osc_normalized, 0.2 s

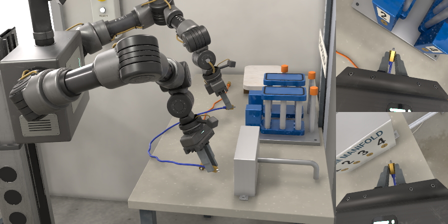R 558 -266 69, 38 -16 -91, -47 -88 -4, 17. L 652 182 71, 42 3 -91, 11 -99 2, 17. Base. Camera 493 -1485 771, -4 92 -40, 100 2 -6

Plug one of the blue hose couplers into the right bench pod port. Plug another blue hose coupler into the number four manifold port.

[0.070, -0.049, -0.022, -0.046, -0.022, 0.238, 1.00, 0.023, -0.285, -0.025, 0.016, -0.034, -0.284, 1.00, 0.000, 0.000, 0.000]
